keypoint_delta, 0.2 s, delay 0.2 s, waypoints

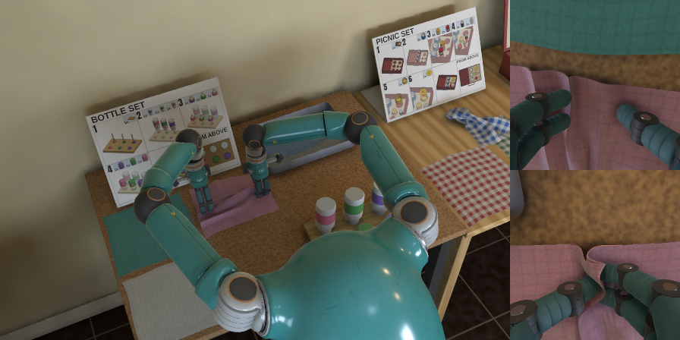R -65 1389 1213, 1 100 0, 38 0 -92, 0, tips 0 -5 140, 12 7 144, -12 5 145. L -238 1383 1162, 7 98 -16, -36 18 91, 40, tips 0 28 145, 12 -29 147, -12 -29 147. Base. Camera 1405, -4 73 68, 100 6 0

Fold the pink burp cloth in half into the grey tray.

R501503502500500499500499499t500520488i500483492m500478489 L499499503496501509501500496t500507502i500500500m500500500 B500500500
